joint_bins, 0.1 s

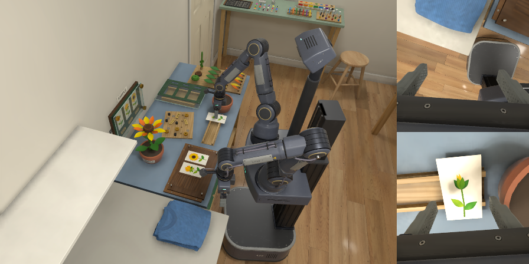R joints 29 18 -4 121 -28 33 3, 323 -389 71, 0 1 -100, -24 -97 -1, 82. L joints -2 -5 -10 114 -22 70 0, 322 320 254, 0 0 -100, 0 -100 0, 110. Torso joints 499. Base. Camera 418 1011 1335, 1 -69 -72, -100 -4 2

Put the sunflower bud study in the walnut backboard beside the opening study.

128 133 127 128 126 123 130 189 128 128 128 128 128 128 128 255 128 128 128 128
